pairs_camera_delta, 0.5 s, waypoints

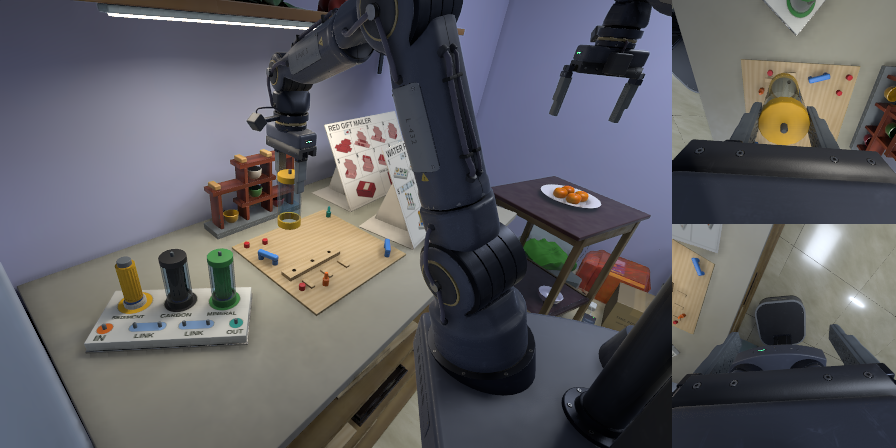R 517 -231 716, -9 86 50, 99 14 -7, 110. L -101 -91 759, -8 86 50, -70 -41 59, 53. Base. Camera 603, 8 -86 -50

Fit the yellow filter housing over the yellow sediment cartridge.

R: position x=-6 y=+1 z=-6 rotation rx=+0.2 ry=+0.1 rz=-0.2 | L: position x=-4 y=+2 z=-4 rotation rx=+0.2 ry=+0.1 rz=-0.2 grip=-4 | base forward=-90 left=+58 turn_left=+0.5
